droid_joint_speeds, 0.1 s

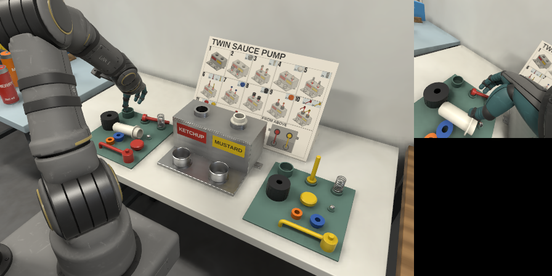R joints -63 26 -35 113 60 9 -16, 480 277 116, -1 33 -94, 100 4 0, 45, tips 13 11 105, 20 68 105, 5 68 106. Torso joints 535. Base. Camera -136 -322 616, 70 38 -60, 49 -87 2

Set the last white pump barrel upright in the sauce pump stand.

[2.04, -0.25, 2.32, 0.19, 0.99, -0.83, -1.49, 0.45, 0.000, 0.000, 0.000, 0.000, 0.000, 0.000, 0.000, 0.000, 0.000, 0.001, 0.000, 0.000, 0.00]
